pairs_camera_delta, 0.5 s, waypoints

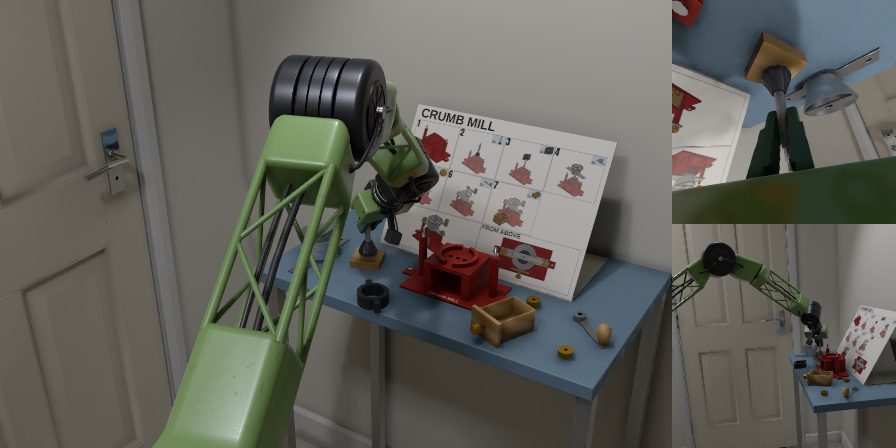R 57 9 1664, -28 44 85, -88 24 -41, 11. Base. Camera 832, -3 -89 -45

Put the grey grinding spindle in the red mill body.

position x=+27 y=-66 z=-54 rotation rx=+0.1 ry=+4.0 rz=+2.0 grip=-11 | base forward=+0 left=+0 turn_left=+0.0
